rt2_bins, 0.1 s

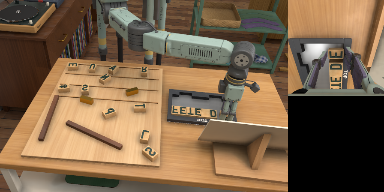R 558 581 37, 0 0 -100, 98 21 0, 51. Base. Camera 1369 521 728, -73 -23 -64, -33 94 3

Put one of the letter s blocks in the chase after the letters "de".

0 129 127 134 128 128 129 146 128 128 128
